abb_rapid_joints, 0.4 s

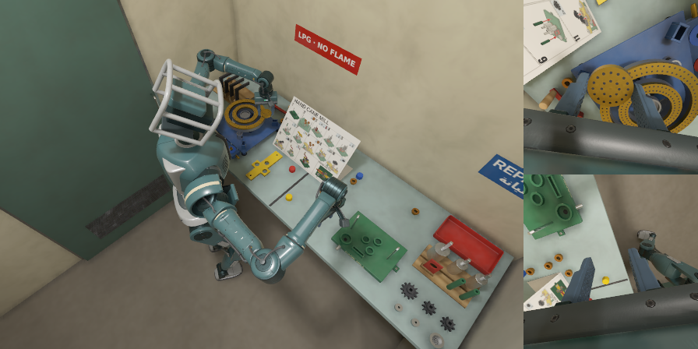R joints 118 71 -101 102 -78 103 103, 416 -379 1173, 0 0 -100, -94 -33 0, 46. L joints 107 66 -108 110 -85 85 -62, 424 314 1056, 0 0 -100, -96 27 0, 57. Torso joints 479. Base. Camera 77 -755 2153, 16 54 -83, 95 -31 -2
T_ROB_R: MoveAbsJ [118.1,71.0,-100.9,102.3,-77.9,103.4,102.8], vmax, fine, tool0;
T_ROB_R: g_MoveTo 46.3;
T_ROB_L: MoveAbsJ [106.6,65.6,-108.2,110.1,-84.8,84.9,-62.2], vmax, fine, tool0;
T_ROB_L: g_MoveTo 57.0;
Set_torso [479.4];
Set_base [0.0,0.0,0.0];

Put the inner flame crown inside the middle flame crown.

T_ROB_R: MoveAbsJ [118.1,71.1,-100.9,102.3,-78.0,103.3,102.6], vmax, fine, tool0;
T_ROB_L: MoveAbsJ [106.6,65.3,-108.2,110.1,-84.8,85.0,-62.0], vmax, fine, tool0;
T_ROB_L: g_MoveTo 52.0;
Set_base [-5.5,42.7,8.0];
